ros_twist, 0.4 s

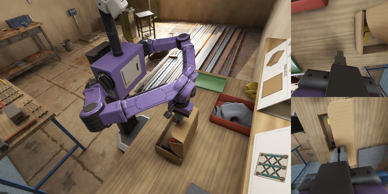R 528 -184 259, 0 0 -100, 100 -2 0, 8. L 489 49 135, 0 0 -100, -37 -93 0, 0. Base. Camera 647 -555 815, -44 55 -71, 85 52 -13

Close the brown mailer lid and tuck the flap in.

right_twist: {linear: {x: 0.077, y: -0.002, z: 0.054}, angular: {x: 0.00, y: 0.00, z: 0.00}}
right_gripper: {position: 0.040}
left_twist: {linear: {x: 0.000, y: 0.000, z: 0.000}, angular: {x: 0.00, y: 0.00, z: 0.00}}
left_gripper: {position: 0.000}
cmd_vel: {linear: {x: 0.000, y: 0.000}, angular: {z: 0.000}}
